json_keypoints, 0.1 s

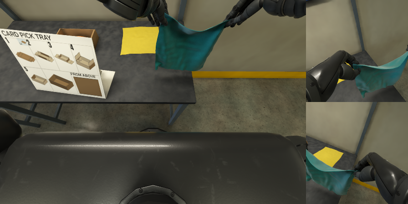R 472 -269 323, 23 37 -90, 97 -1 24, 0, tips 13 43 124, 22 50 126, 3 49 127, -13 46 122, -28 49 109. L 474 -44 322, 21 -43 -88, -97 0 -24, 0, tips 16 -45 122, 21 -56 125, 4 -54 124, -13 -51 121, -28 -52 109. Base. Head 0 66. Camera 59 -2 573, 39 0 -92, 0 -100 0
{"right": {"points": [444.9, -313.7, 430.9, 462.7, -268.7, 320.6, 482.1, -268.8, 325.5], "thumb": [12.7, 43.1, 123.8], "index": [22.4, 50.0, 125.6], "middle": [3.0, 48.6, 126.7], "ring": [-12.8, 46.5, 121.6], "little": [-27.8, 48.7, 108.7]}, "left": {"points": [448.0, 7.0, 427.3, 464.0, -44.2, 319.5, 483.5, -44.3, 324.3], "thumb": [16.3, -45.0, 122.5], "index": [21.3, -56.4, 125.1], "middle": [4.5, -54.2, 124.4], "ring": [-12.7, -51.1, 121.4], "little": [-27.6, -52.4, 109.3]}, "base": [0.0, 0.0, 0.000], "head": [0.001, 1.152]}

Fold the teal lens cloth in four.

{"right": {"points": [438.5, -303.5, 427.3, 454.3, -259.3, 316.4, 473.8, -259.4, 321.0], "thumb": [16.3, 59.7, 117.0], "index": [19.9, 36.4, 119.6], "middle": [4.2, 40.8, 122.2], "ring": [-12.8, 47.2, 121.6], "little": [-27.9, 49.2, 109.2]}, "left": {"points": [441.5, 20.8, 425.5, 455.6, -28.4, 316.5, 475.1, -28.6, 320.9], "thumb": [16.2, -53.1, 119.4], "index": [20.6, -48.5, 122.2], "middle": [4.6, -51.8, 123.4], "little": [-27.5, -52.4, 109.3]}, "base": [0.0, -0.2, 0.000]}
